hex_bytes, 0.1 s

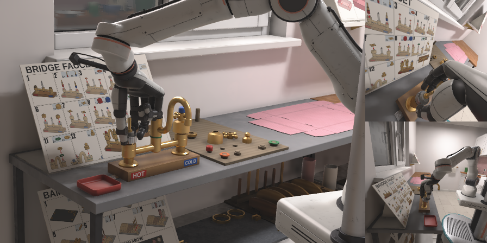R -115 447 1514, 0 100 0, 40 0 92, 42, tips 22 35 177, 34 98 178, 9 98 178, -14 57 94, -30 55 85. Base. Camera 559, 1 26 97, 100 -4 0

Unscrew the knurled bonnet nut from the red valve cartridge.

800800800800800800C1180181F8008007E68008007E6800800800800800800800800800800
